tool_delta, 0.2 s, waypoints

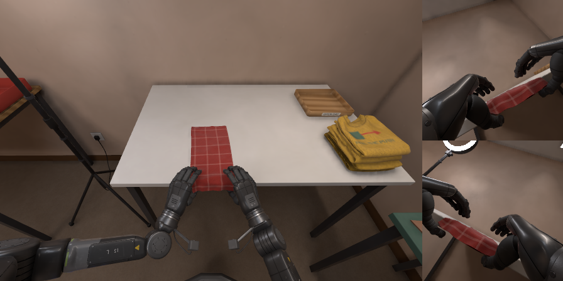R 61 564 343, -40 46 79, -12 -88 45, 62, tips 15 9 124, 21 85 126, 4 85 125, -12 86 122, -27 88 109. L -51 564 340, 39 46 80, -11 88 -46, 61, tips 15 -9 124, 21 -85 126, 4 -85 125, -13 -86 122, -27 -88 109. Base. Head 0 42. Camera 1347, 0 72 69, 100 0 0

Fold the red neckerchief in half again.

R500505497501500500499t500500500i500500500m500500500r500500500l500500500 L500495497499500500501t501500500i500500500m500500500r500500500l500500500 B500500500 E499500
